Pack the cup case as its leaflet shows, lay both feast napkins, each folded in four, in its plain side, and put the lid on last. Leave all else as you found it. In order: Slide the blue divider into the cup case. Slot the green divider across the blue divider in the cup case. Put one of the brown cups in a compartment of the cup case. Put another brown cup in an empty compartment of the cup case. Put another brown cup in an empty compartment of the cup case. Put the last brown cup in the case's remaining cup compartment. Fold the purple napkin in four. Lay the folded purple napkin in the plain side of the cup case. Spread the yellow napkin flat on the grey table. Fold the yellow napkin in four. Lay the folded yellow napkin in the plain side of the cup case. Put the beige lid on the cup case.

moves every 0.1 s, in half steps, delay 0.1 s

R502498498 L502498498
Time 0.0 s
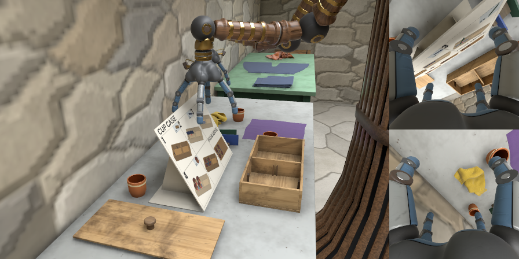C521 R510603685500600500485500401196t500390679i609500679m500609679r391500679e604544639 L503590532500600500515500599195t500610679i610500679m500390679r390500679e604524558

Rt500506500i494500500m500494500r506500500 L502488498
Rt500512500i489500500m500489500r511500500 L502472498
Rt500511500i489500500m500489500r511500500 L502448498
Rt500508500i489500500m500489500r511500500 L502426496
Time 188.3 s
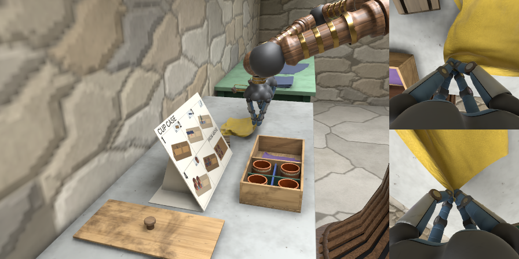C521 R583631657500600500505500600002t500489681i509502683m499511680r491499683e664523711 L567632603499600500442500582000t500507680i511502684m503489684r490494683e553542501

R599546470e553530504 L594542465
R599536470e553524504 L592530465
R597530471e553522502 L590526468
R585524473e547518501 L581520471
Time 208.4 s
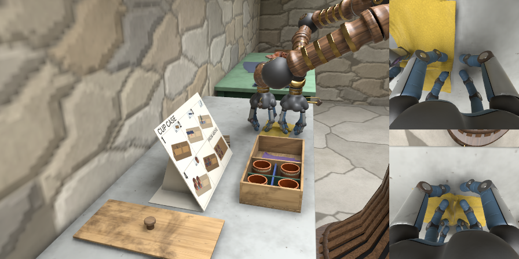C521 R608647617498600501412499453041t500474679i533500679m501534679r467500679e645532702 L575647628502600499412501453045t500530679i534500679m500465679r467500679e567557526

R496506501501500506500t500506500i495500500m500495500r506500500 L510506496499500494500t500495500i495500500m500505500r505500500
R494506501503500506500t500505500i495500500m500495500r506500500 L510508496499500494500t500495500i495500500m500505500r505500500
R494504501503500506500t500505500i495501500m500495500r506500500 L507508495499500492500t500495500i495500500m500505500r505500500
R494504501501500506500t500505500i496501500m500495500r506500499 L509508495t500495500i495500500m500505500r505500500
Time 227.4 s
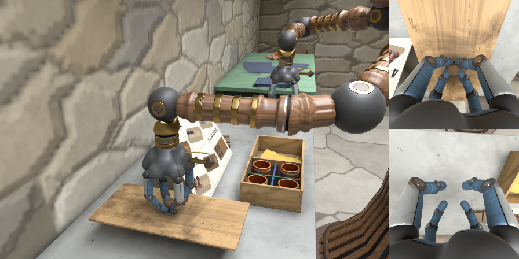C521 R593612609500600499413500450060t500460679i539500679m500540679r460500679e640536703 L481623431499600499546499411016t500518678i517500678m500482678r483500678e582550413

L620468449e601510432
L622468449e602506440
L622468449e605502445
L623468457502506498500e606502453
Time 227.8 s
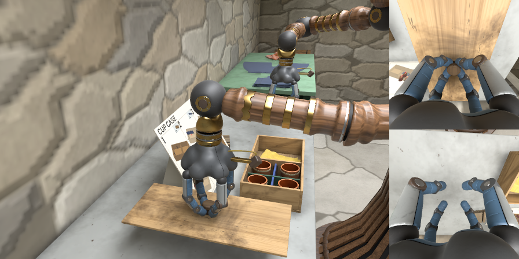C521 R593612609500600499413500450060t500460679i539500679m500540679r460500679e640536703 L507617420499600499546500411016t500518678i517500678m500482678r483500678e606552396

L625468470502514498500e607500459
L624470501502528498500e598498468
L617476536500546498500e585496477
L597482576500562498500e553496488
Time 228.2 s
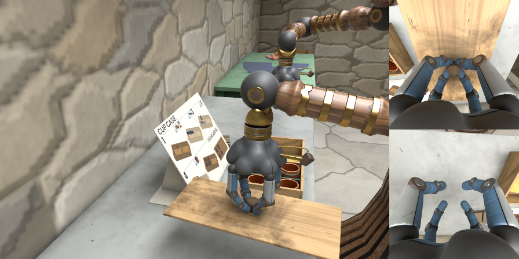C521 R593612609500600500413500450060t500460679i539500679m500540679r460500679e640536703 L533611416499600500532500405016t500518678i517500678m500482678r482500678e631553387

R502500502 L575490604501572496500e517498495
L551498622501574496500e482498503
L536502628502574498500e460496506
L531502631502572498500e443496511
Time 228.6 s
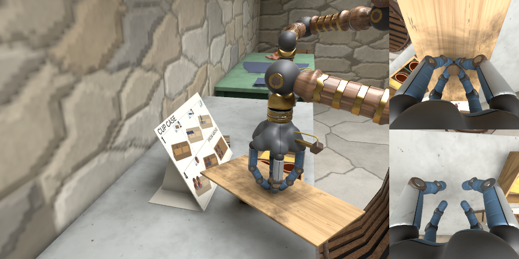C521 R594612609500600500413500450060t500460679i539500679m500540679r460500679e640536703 L547610435499600499487499401016t500518678i517500678m500482678r483500678e638553385

L531502631502568498500e432498517
L533502633502562500500e419468515
L534502630502554500500e410460518
L536502628502544500500t500478486i468502477m499533477e406486533
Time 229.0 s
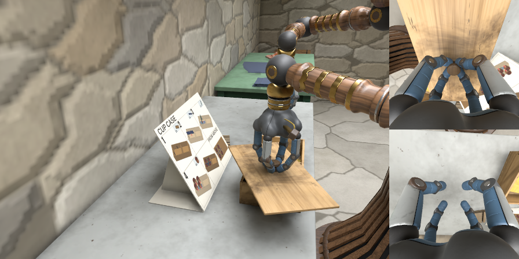C521 R593612609500600500413500450060t500460679i539500679m500540679r460500679e640536703 L554612466499600499436499423016t500518678i517500678m500482678r483500678e624549387

L536504630502536500500e404512545
L538504630502532500500e400520558
L540504627502528500500e399522566
L538508615502522500500
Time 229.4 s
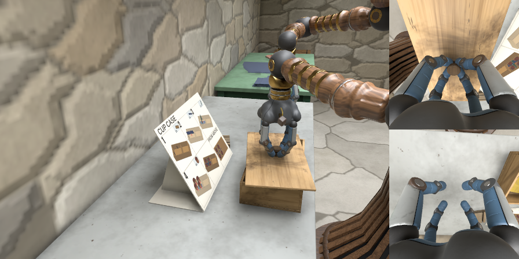C521 R593612609500600500413500450060t500460679i539500679m500540679r460500679e640536703 L560613491499600499419499441016t500518678i517500678m500482678r483500678e603549397

L534512600502520500500
L522518565502514500500
L511526529
L505522505
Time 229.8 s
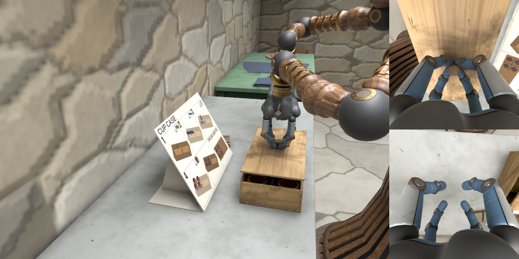C521 R593612609500600500413500450060t500460679i539500679m500540679r460500679e640536703 L567618513500600500411500454016t500518678i517500678m500482678r482500678e587554410

hold
L502496498500500500500
L500496500
hold
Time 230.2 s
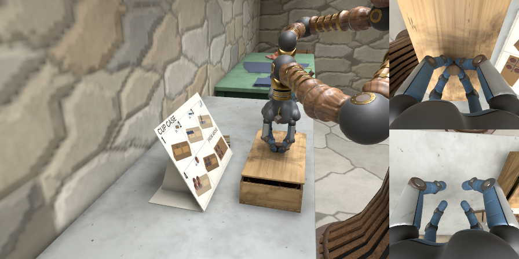C521 R593612609500600500413500450060t500460679i539500679m500540679r460500679e640536703 L567620513500600500411500454016t500518678i517500678m500482678r483500678e587556411

L498502500500500502500
L495510497499500504500
L495512497
L500508500
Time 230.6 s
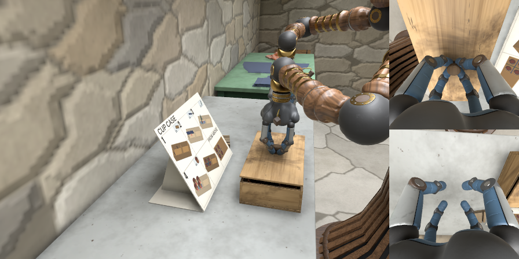C521 R593612609500600499413500450060t500460679i539500679m500540679r460500679e640536703 L566623512498600499411498454016t500518678i517500678m500482678r482500678e587556411

L507504503
L513500506
L513498506
L507500503
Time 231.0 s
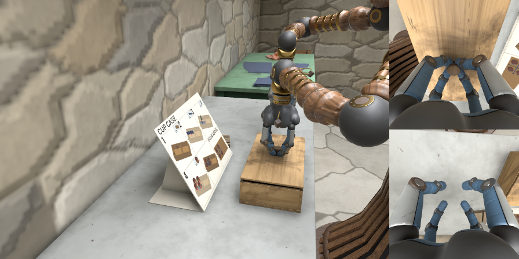C521 R593612609500600500413500450060t500460679i539500679m500540679r460500679e640536703 L567624513498600499411498454016t500518678i517500678m500482678r482500678e587557411

L502502502502500498500
L500504502501498496500
L500502500499500496500
L500500500
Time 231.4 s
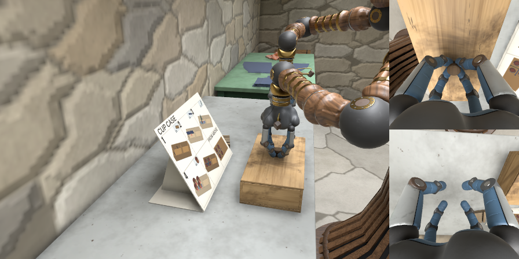C521 R593612609500600500413500450060t500460679i539500679m500540679r460500679e640536703 L567626513500600500412500453016t500518678i517500678m500482678r483500678e588558411

hold
hold
L500498500t500486492i478502486m500523486r522501487
L500494500t500497498i494501497m500506497r505500497
Lt500501500i501500500m500499500r499500500
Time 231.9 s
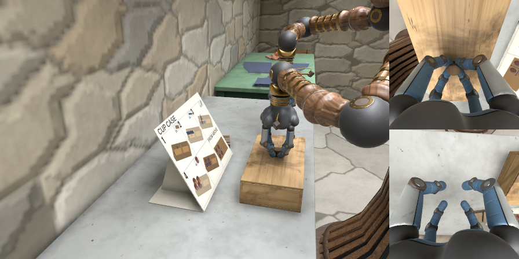C521 R593612609500600499413500450060t500460679i539500679m500540679r460500679e640536703 L567625513501600500411501454017t500518678i518500678m500482678r482500678e588558411

Lt500501500i501500500m500499500r499500500
Lt500501500i501500500m500498500r499500500
Lt500502499i502500499m500498499r498500499
Lt500507499i507500499m500493499r493500499
Lt500514500i515500500m500486500r485500500
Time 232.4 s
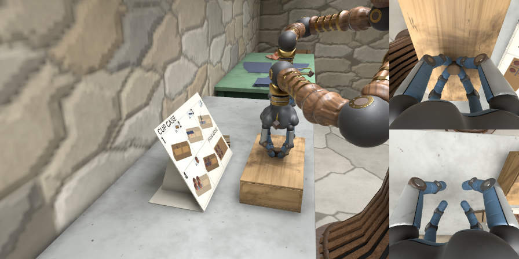C521 R593612609500600500413500450060t500460679i539500679m500540679r460500679e640536703 L567625513501600500411501454024t500522678i521500678m500478678r479500678e587558411

Lt500517501i521500500m500480500r479500500
Lt500511501i514500501m500487501r486500501
Li506500501m500494501r494500501
Lm500500501r500500501
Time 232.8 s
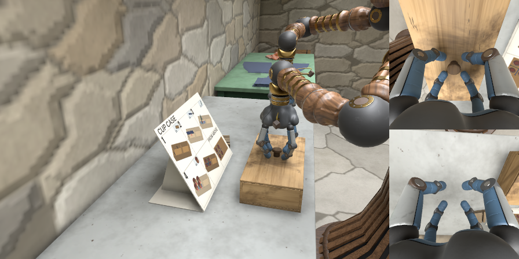C521 R593612609500600500413500450060t500460679i539500679m500540679r460500679e640536703 L567625513501600500411500454057t500538679i539500678m500461678r461500678e587558411

Li499500500
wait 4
L502502500
hold
hold
L502488498t500503500i503500500m499497500r497500500
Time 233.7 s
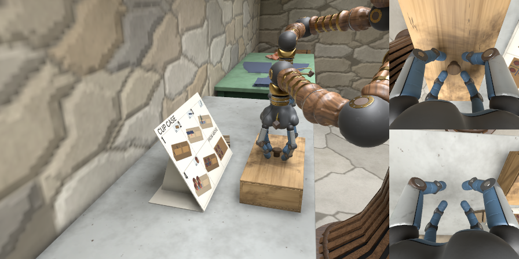C521 R593612609500600499413500450060t500460679i539500679m500540679r460500679e640536703 L567625513501600500411501454058t500539679i539500679m500461679r461500679e587558411

L502470498t500509500i508500500m499490500r490500500
L504448499t500514500i513500500m500486500r486500500
L504432499t500512500i513500500m500487500r487500500
L503426483500500500500
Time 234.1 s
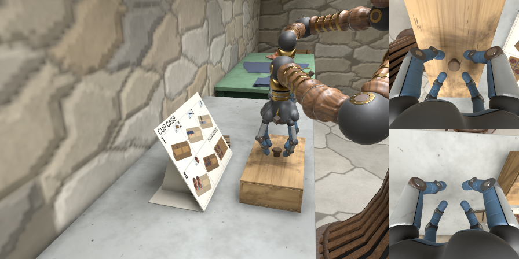C521 R593612609500600500413500450060t500460679i539500679m500540679r460500679e640536703 L567621513501600500411501454069t500545679i544500679m500456679r456500679e586555411

L502430461t500503500
L499440431
L498450407
L499456403
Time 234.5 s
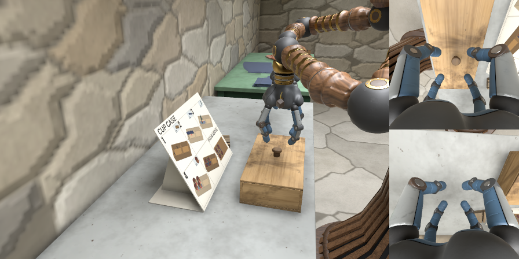C521 R593612609500600499413500450060t500460679i539500679m500540679r460500679e640536703 L566606507500600500411500454089t500554679i554500679m500445679r445500679e591547404

L499462415e571464448
L499474441e547450462
L499484466e523438476
L500492486e506458489
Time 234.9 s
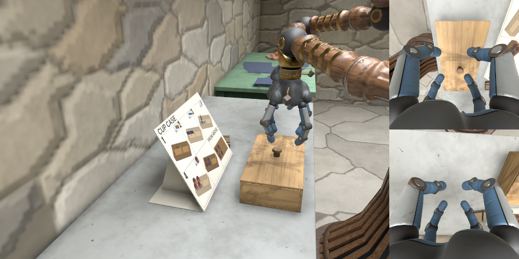C521 R594612609500600500413500450060t500460679i539500679m500540679r460500679e640536703 L566597487500600501411501454090t500555679i555500679m500445679r445500679e607538391

hold
hold
L504498499
hold
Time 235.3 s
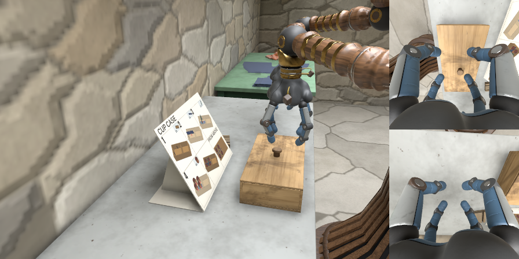C521 R593612609500600499413500450060t500460679i539500679m500540679r460500679e640536703 L566596484501600500411501454090t500555679i555500679m500445679r445500679e608533390

hold
hold
hold
hold
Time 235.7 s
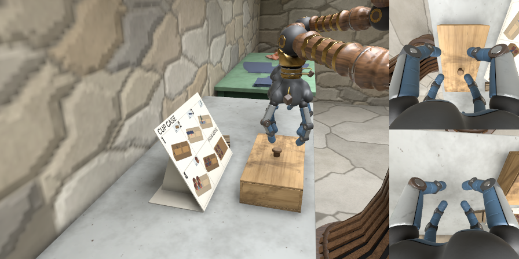C521 R593612609500600500413500450060t500460679i539500679m500540679r460500679e640536703 L566596484501600500411501454090t500555679i555500679m500445679r445500679e609533390

L502498502
hold
hold
hold
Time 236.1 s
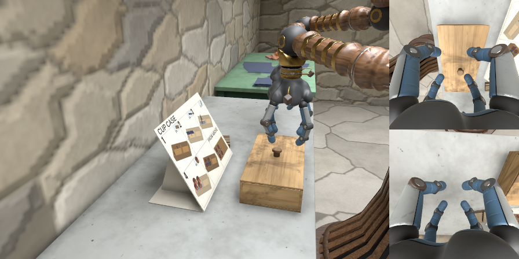C521 R593612609500600500413500450060t500460679i539500679m500540679r460500679e640536703 L566596484501600500411501454090t500555679i555500679m500445679r445500679e608533390

done
